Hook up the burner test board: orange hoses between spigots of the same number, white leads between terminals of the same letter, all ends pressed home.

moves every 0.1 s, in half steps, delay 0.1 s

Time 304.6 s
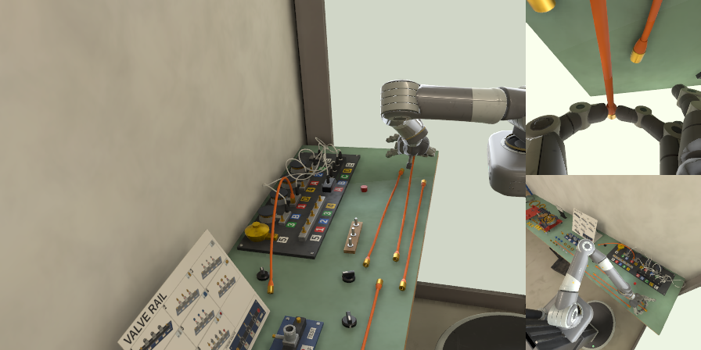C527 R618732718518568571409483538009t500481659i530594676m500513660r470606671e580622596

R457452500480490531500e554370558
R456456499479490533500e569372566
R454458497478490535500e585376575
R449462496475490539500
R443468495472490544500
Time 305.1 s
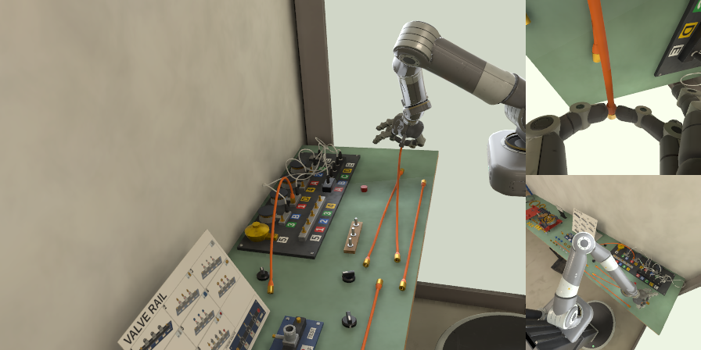C527 R605720717490581557414464536009t500481659i530594676m500513660r470601674e600589614

R442474493470494545500e598428588
R442478493470498545500
R440484490469500543500
R440488490466502542500
R443490491465506541500t500528478m500462469r500499500
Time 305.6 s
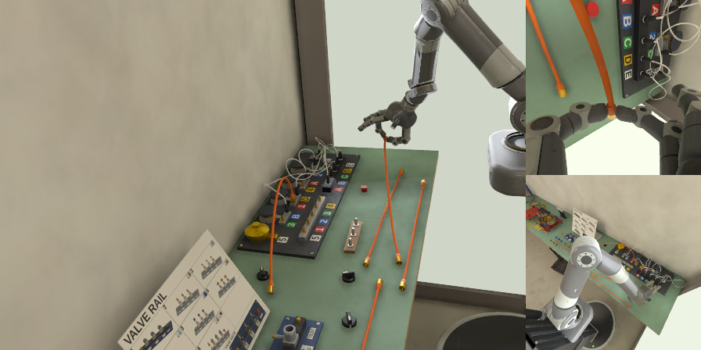C527 R588714715454582534432443546009t500481659i530594676m500513660r470601674e620578634

R444492489464510539500
R441492487464512539500
R441492487464516536500t500528477r500497501
R442494489462520533500e506520537
R441494487463522530500r500496502e501522533
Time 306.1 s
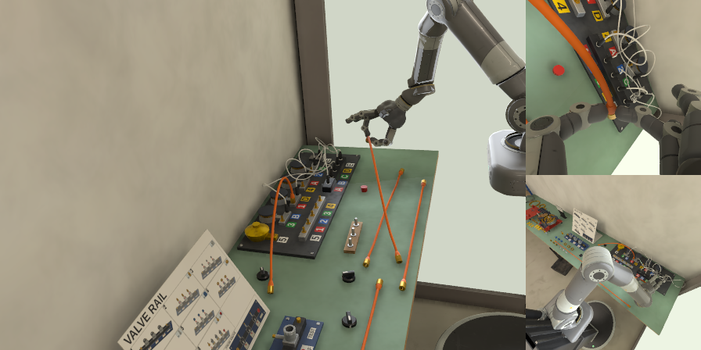C527 R571710711430570516461443572009t500481660i530594676m500513660r470599675e625581646

R438498484463522528500
R437498482462526526500
R438502480461530521500
R435506476462532516500
R432510474465532512500
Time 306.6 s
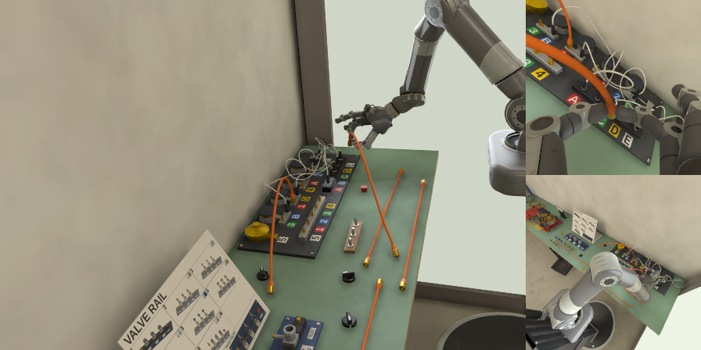C527 R554710707419557513493468595009t500480660i530594676m500513660r470596676e624585650

R430512472464534508500
R425514469465538502500
R420516465467540498500m500463470r500499500e461504461
R411524466476538497500e443516452
R404534473488536496500e426532444
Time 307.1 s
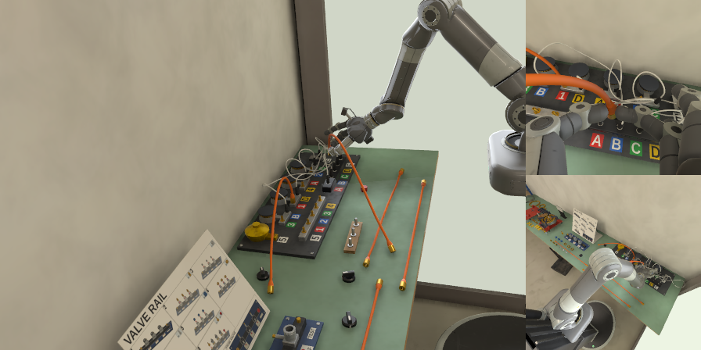C527 R533714699423559523529501596009t500481660i530595676m500513660r470595676e614588643

R411548486496526498500
R427558503
R450558515
R466554518t500529478m500460467
R479544512
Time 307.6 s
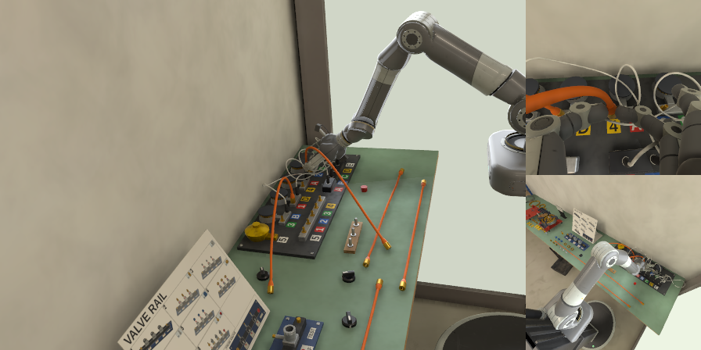C527 R513728698428561532543504590009t500481660i530595676m500513660r470595676e599603641

R490534507
R498522504
Rt500530477m500459465
R500502500
hold
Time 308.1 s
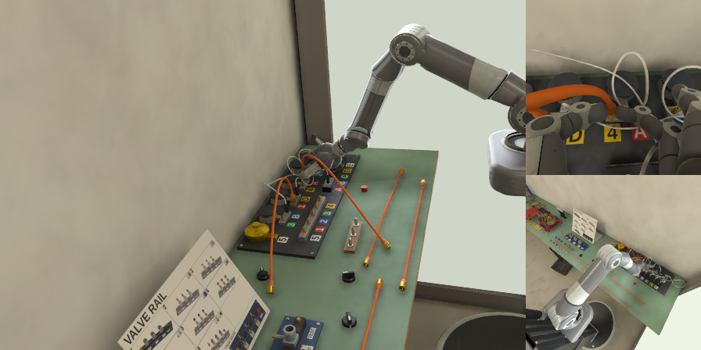C527 R510735699428561532542503590008t500481660i530595676m500512661r470595676e597608642

R500500500499502498500
hold
R499498498500500500500
hold
hold
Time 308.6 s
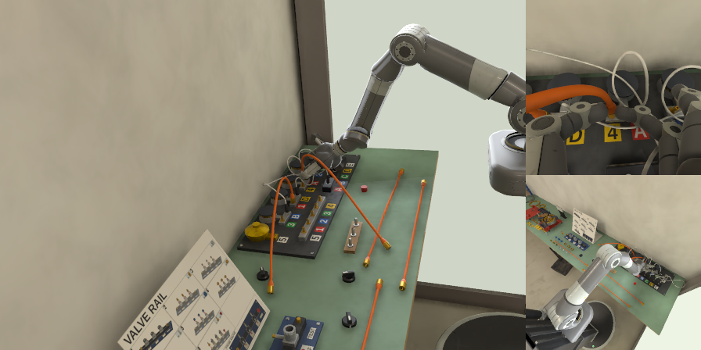C527 R510734699428561532543503590008t500481661i530595676m500512661r470595676e597608642

Rt500531476i500510496m500459464r500510495
Ri500520489r500522487
Ri500524485r500524485
Ri500522484r500521485
Ri500515488r500514489
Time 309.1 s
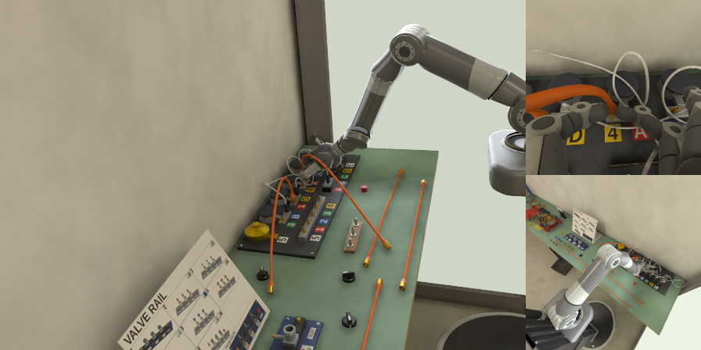C527 R510735699428561532543503590008t500481661i530615664m500512661r470616664e597608642

hold
hold
hold
hold
R497506502497500499500e497508502
R492510503496500501500
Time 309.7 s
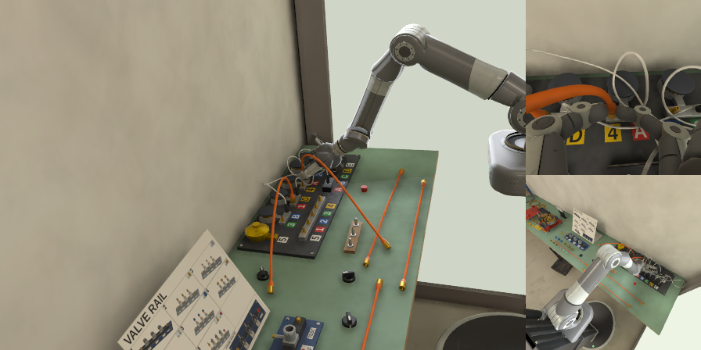C527 R510735699428561532543503590008t500481661i530626655m500512661r470627655e597608642

R494510502
R497508502
R497508499
R497510499
R498512501
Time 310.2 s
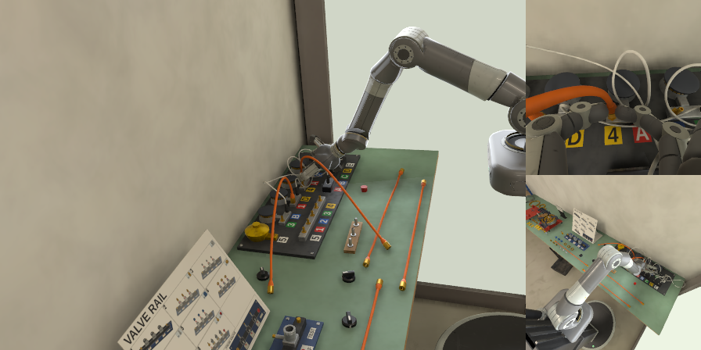C527 R509737700428562531543504590008t500481661i530626655m500512661r470627655e596610642

R498512501
R500516500
R501518497
R501520497
R500522500
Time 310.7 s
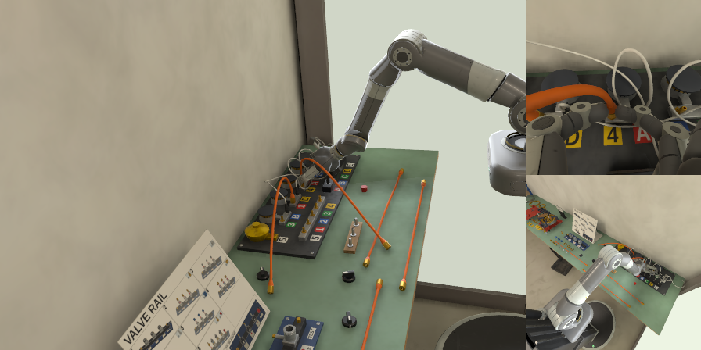C527 R509739700429563531543503590008t500481661i530626655m500512661r470628654e595612643

R502524499
R502528499
R502534499
R502532499
R502534499
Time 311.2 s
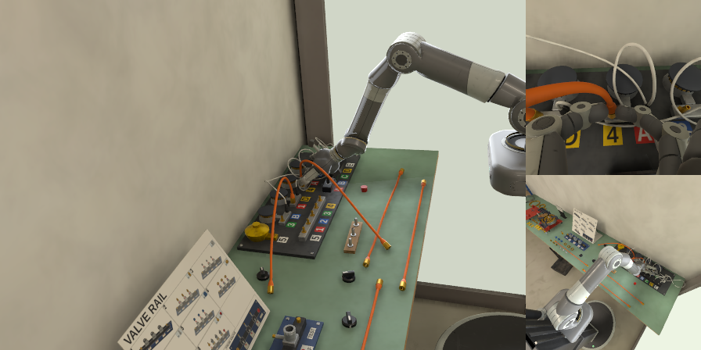C527 R509742700429562532542503591008t500481661i530626655m500513661r470627655e594614643

R502540499
R500540500
R502542499
R502544499r500503497
hold
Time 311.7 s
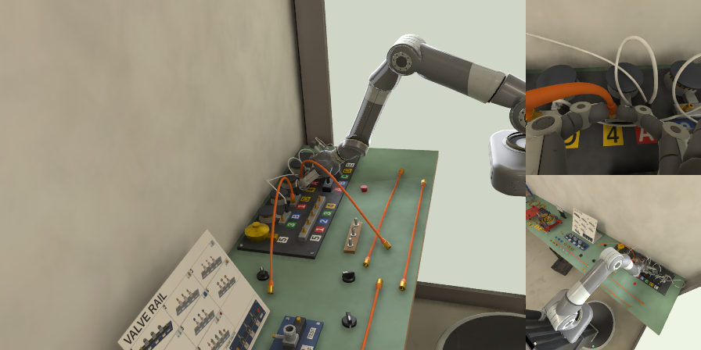C527 R509743700427561531542504591009t500481660i530626655m500513661r470626656e594616644

hold
hold
R502542499
R502530499e493518500
R500518500e496508498
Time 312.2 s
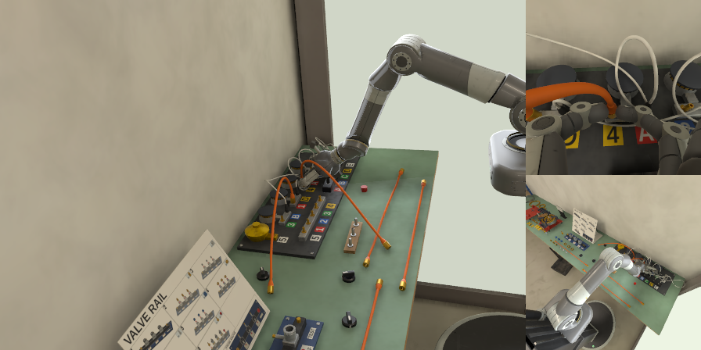C527 R509743700428561531542504590009t500481660i530626655m500513661r470627654e594615644

R500506500
R500498500r500499500
R499496498r500502498
R499496498r500503497
Rr500503497
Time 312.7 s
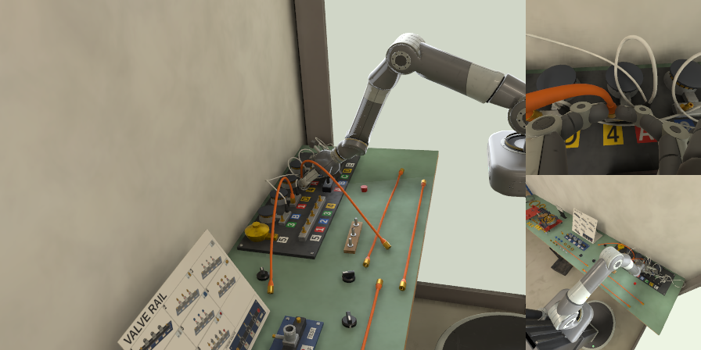C527 R509743700428562531543504590008t500481661i530626655m500513662r470626656e594614644

Rr500500499
Rr500501498
hold
R500496500r500505496
Rr500504497
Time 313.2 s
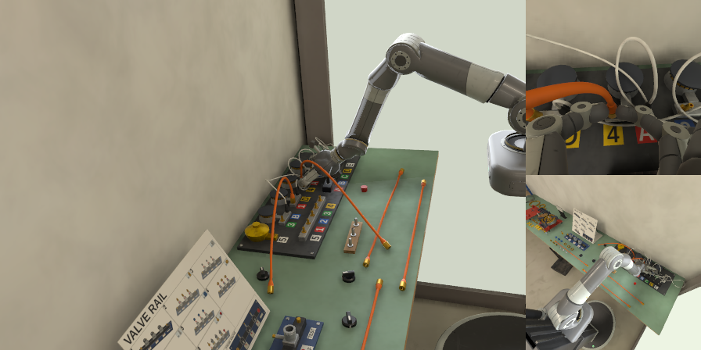C527 R509743700428562531543504590008t500482661i530626655m500513662r470623658e594614644

Rt500524482i500498502m500464471r500499501
R500498500t500496496m500502496r500498502
R500502500t500486497m500519497r500498502
Rt500479496m500527496
R502504499t500478498m500523499
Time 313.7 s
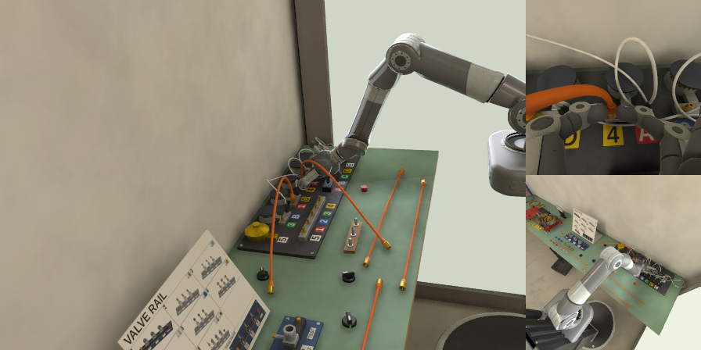C527 R508742700428562531543504590022t500476658i530625657m500521659r470625657e594615644

R508496497t500483498m500508501
R514486493t500489499m500499502
R530472487t500494501m500496502r500501499
R546460483t500497502
R569452477t500501503m500498501r500502498e527436479
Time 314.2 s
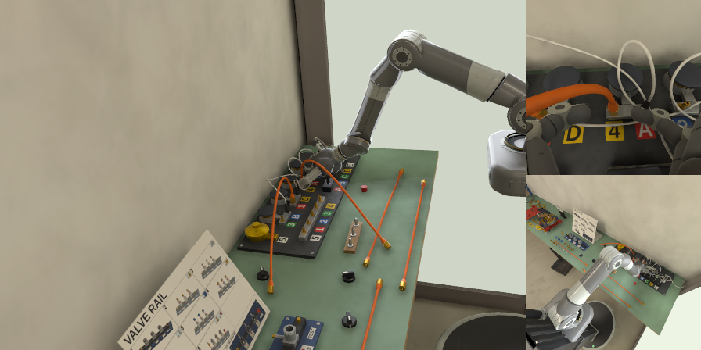C527 R512738698427561530541505591054t500456656i530624657m500533660r470621660e598608643

R587448468t500504502m500498500e532428473
R598454460t500508501r500506494e537428472
R603460459t500508500r500511490e539434471
R595458448496508491500m500501500r500513489e545426455
R576454431488512482500t500504499r500505495e553418440
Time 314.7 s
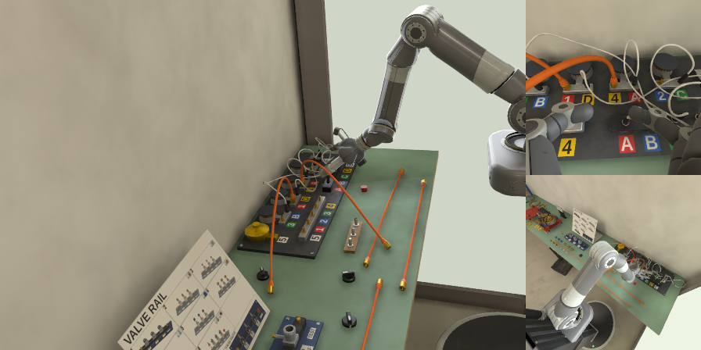C527 R536726688428562531543505590046t500462658i530624657m500531660r470625657e609589636

R555450417483516475500r500499501e559414423
R538448406481518472500r500497503e563420416
R529450400479518469500e564432416
R524456397477518467500
R522468393476518465500r500499501
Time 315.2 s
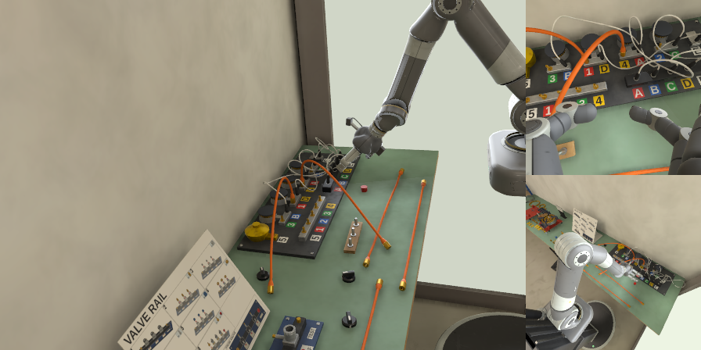C527 R549712663449582528558508581044t500465657i530624657m500532660r470626656e625569614

R522482390475518464500
R521492389474518465500
R520498387474518465500e503498479
R521504389474518465500
R521510392473516468500
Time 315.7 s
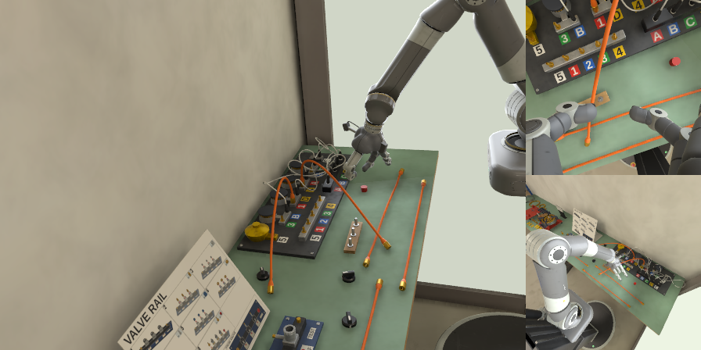C527 R556709633482597513573505568044t500465657i530624657m500532660r470625657e628566604

R520530397473516470500
R519554407475516471500
R516566421478514474500
R513564438481512479500
R512554453485510486500
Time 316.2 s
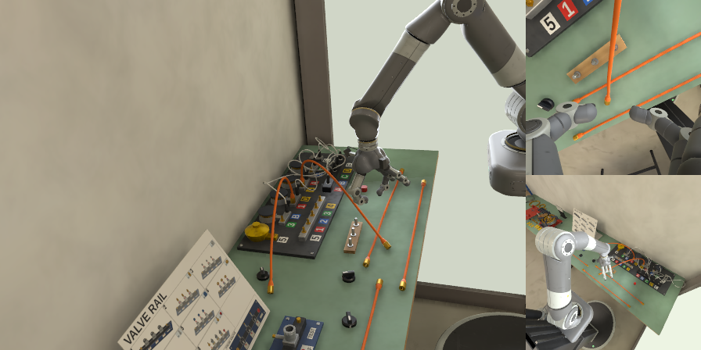C527 R561721607508599492583498556044t500465657i530624657m500532660r470625657e614575603

R508542466490506490500
R505524479
R502508492
hold
hold
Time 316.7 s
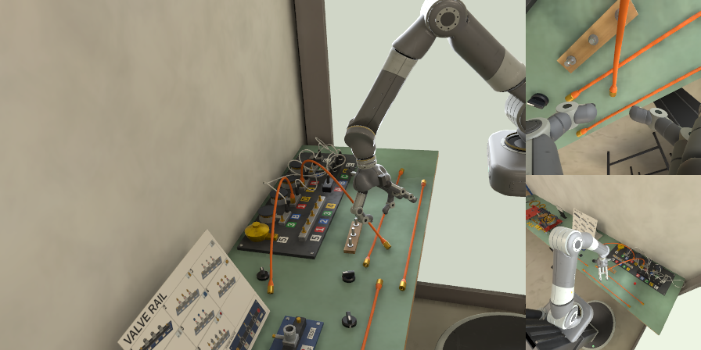C527 R563729601514598487585495553044t500465657i530624657m500532660r470625657e609579603

R505532497497502499500t500503501m500498500
R510564490496502498500t500506501m500495500
R512576489496500498500t500506500m500495500
R513574491496500498500t500505500m500495500
R513564491t500504500m500495500e464542518
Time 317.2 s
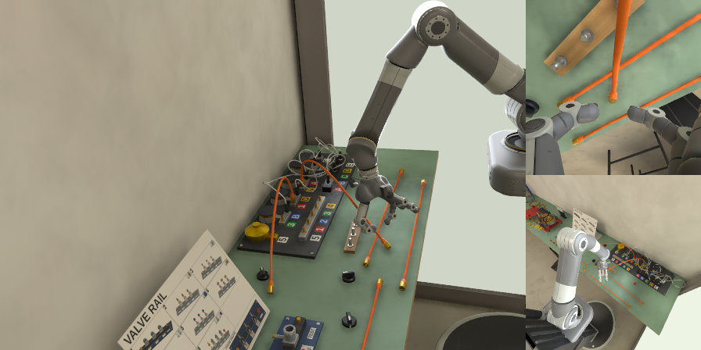C527 R565742599515598484585495553035t500470658i530624657m500528660r470625657e599589606

R509550492m500495500
R505534494t500503500m500495500
R503520498t500503500m500495500
R502506499t500503499m500495500
Rt500504499m500495500
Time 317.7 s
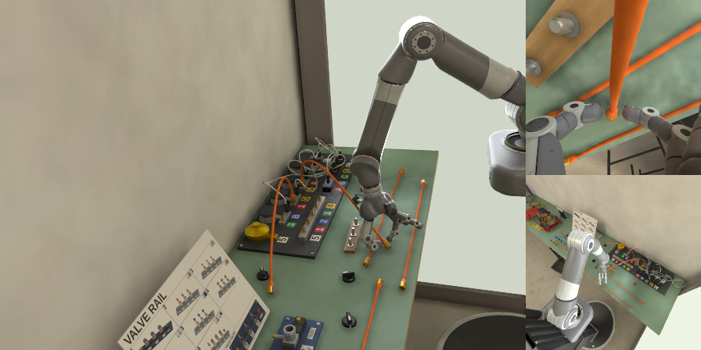C527 R567753597516597483585495552024t500474659i530624657m500521660r470625657e595595607

R500500500t500504500m500495500
Rt500504500m500495500
Rt500504500m500495500
Rt500504500m500495500
Rt500500499m500498499r500499501
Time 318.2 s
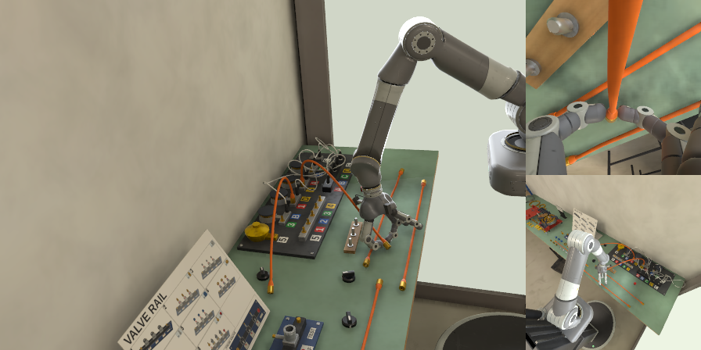C527 R567753597516597483585495552013t500478659i530624657m500515661r470625657e595595607

Rt500502498i500496503m500496497r500495504
Rt500504497i500493506m500493495r500493506
Ri500493506r500493506
R500498500t500506496i500492506m500490494r500492506
R500488500t500514492i500492506m500478486r500492506
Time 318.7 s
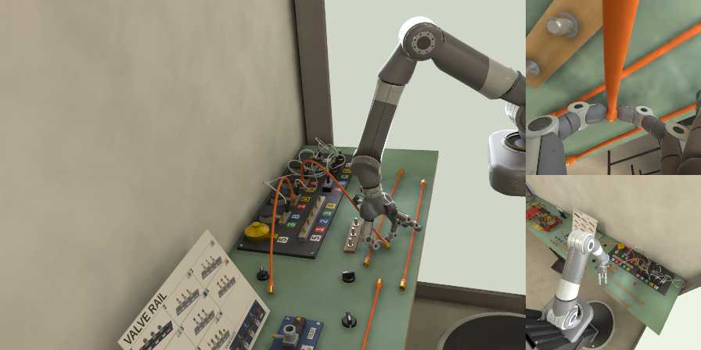C527 R567753597516597483585495552011t500479658i530618663m500514659r470618662e595595607

R500476500t500522486i500492506m500467475r500492506
R499462503499502503500t500524484i500492505m500464471r500492505
R497450509500502507500t500526484i500492505m500463470r500492505
R488446525504504519500t500526483i500493504m500462469r500493504
R482448541504506531500i500493504r500492504
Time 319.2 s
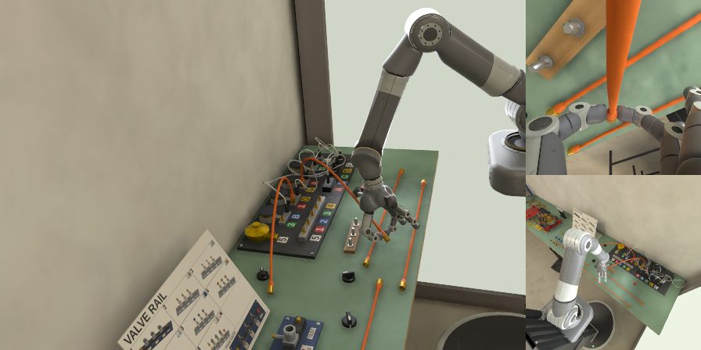C527 R566743599510598484586499551009t500481657i530606671m500513660r470606671e603585608

R479456548505504535500i500494503m500461468
R478466549506504537500i500495503m500461467r500494503
R478472546506502537500i500496502r500494503
R478476546508502533500
R478480546509502530500
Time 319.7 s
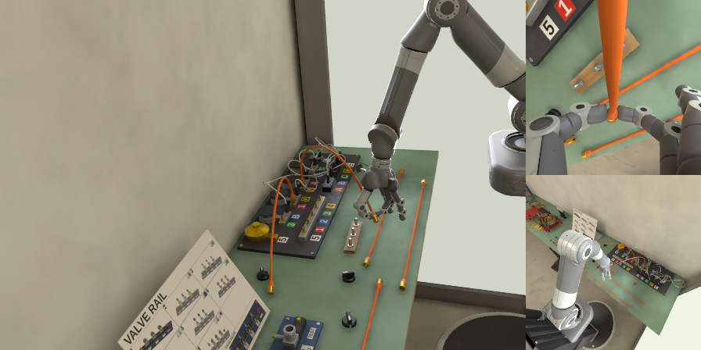C527 R559733612476597489583526549009t500481658i530598675m500513660r470596676e617576623

R477482547509500530500
R466480564518498534500i500498500e527506561
R455476584529498536500e511506534
R449478588539502525500e487504492
R448482586545508513500e468506456
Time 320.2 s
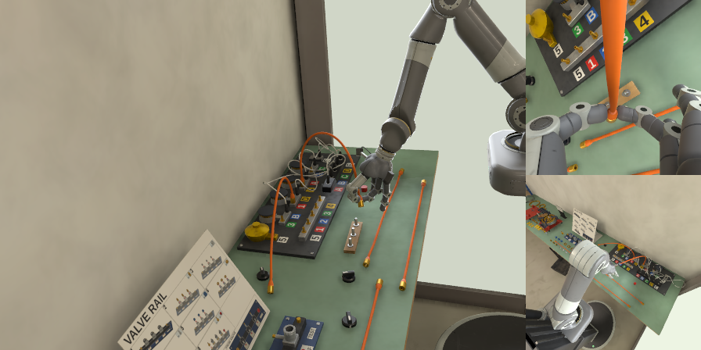C527 R549727631449586506573539556009t500481658i530595676m500513660r470595676e622577634

R453484573543514502500e459508440
R465488558537518494500e458510442
R466490552536518492500e452516436
R460496551535522491500e441530431
R453502551535524491500
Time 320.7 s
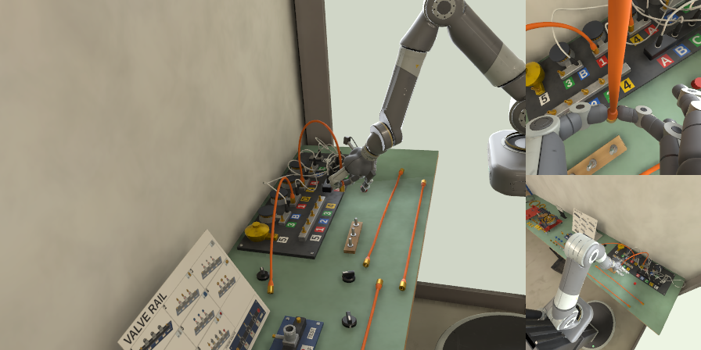C527 R538723650453577543580517557009t500481658i530595676m500513660r470595676e610581619

R448512552535526491500
R446524552533526492500
R449532542523516494500
R459536533
R476534521503502501500
